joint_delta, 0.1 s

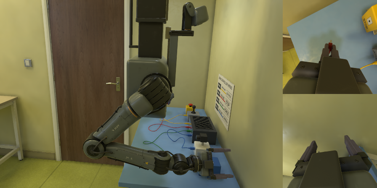R joints -50 0 -1 134 -8 8 61, 363 -196 201, 99 15 4, 10 -45 -89, 94. L joints -49 53 65 67 -59 -37 77, 104 893 114, 3 47 -88, 85 -48 -23, 11. Torso joints 461. Base. Camera 88 -1043 720, -12 96 -27, 99 13 2

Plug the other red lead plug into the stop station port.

R500500500502500498500500 L502539484461524530356489 T499 B500500500
